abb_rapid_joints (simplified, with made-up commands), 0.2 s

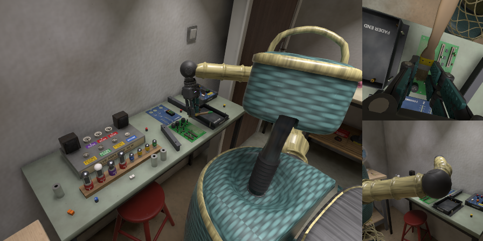R joints 114 57 76 110 113 101 -137, 635 -296 107, -22 -5 -97, -17 98 -1, 24. Torso joints 485. Base. Camera -89 347 741, 64 -50 -59, -59 -81 5
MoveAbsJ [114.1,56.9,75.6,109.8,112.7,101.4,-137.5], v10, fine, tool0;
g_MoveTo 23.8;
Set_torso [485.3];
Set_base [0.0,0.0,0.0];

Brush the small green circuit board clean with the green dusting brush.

MoveAbsJ [112.1,57.2,74.3,111.5,111.2,98.5,-136.5], v200, fine, tool0;
g_MoveTo 14.6;
